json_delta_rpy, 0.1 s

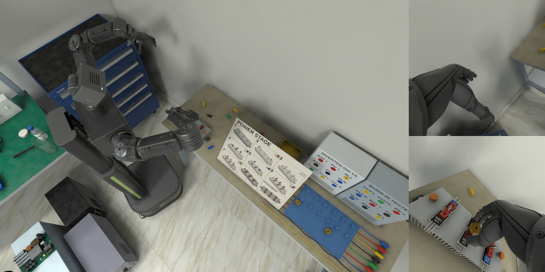R 442 -94 72, -1 -1 -100, 97 25 -2, 34, tips 12 16 105, 18 63 105, 3 63 105, -10 63 102, -23 65 92. L 448 331 313, 0 0 -100, -100 0 0, 81, tips 13 10 103, 18 -89 104, 3 -90 105, -11 -90 102, -24 -88 86. Base. Camera 174 -779 1211, 21 42 -88, 83 -56 -7

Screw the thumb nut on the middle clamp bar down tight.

{"right": {"position": {"x": -0.6, "y": 0.1, "z": 0.0}, "rotation": {"roll": -0.1, "pitch": 0.0, "yaw": 7.3}}, "left": {"position": {"x": 0.0, "y": -0.4, "z": 0.1}}}
